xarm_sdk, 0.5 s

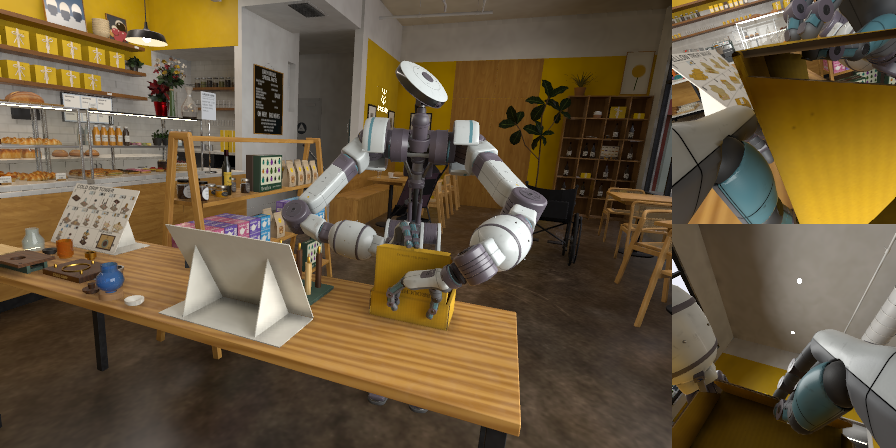R 688 28 218, 95 26 -17, 18 -4 98, 0, tips 21 49 152, 30 67 155, 6 71 155. L 770 44 61, -33 -15 -93, 6 98 -18, 80, tips 21 -7 153, 30 -108 154, 5 -108 154. Base. Camera 1881 58 530, -95 -22 -21, -23 97 4
right.set_servo_cartesian([687.8, 28.2, 218.1, 99.7, -4.7, 104.7])
right.set_gripper_position(0)
right.move_thumb(21.2, 49.4, 152.5)
right.move_index(29.6, 67.3, 154.7)
right.move_middle(5.9, 71.1, 154.8)
left.set_servo_cartesian([769.6, 44.2, 60.5, -169.0, -18.6, 173.0])
left.set_gripper_position(573)
left.move_thumb(20.8, -7.4, 153.2)
left.move_index(29.6, -107.8, 154.3)
left.move_middle(5.3, -108.1, 154.1)
base.move(0.0, 0.0, 0.0)

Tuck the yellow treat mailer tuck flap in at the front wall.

right.set_servo_cartesian([688.6, 28.0, 217.5, 99.7, -4.7, 104.7])
right.move_thumb(25.4, 71.4, 143.5)
right.move_index(29.1, 54.2, 149.6)
right.move_middle(6.6, 61.4, 151.1)
left.set_servo_cartesian([770.4, 44.7, 59.5, -169.0, -18.6, 173.0])
left.set_gripper_position(572)
left.move_thumb(21.0, -7.1, 153.2)
left.move_index(29.6, -108.0, 154.3)
left.move_middle(5.3, -108.3, 154.2)
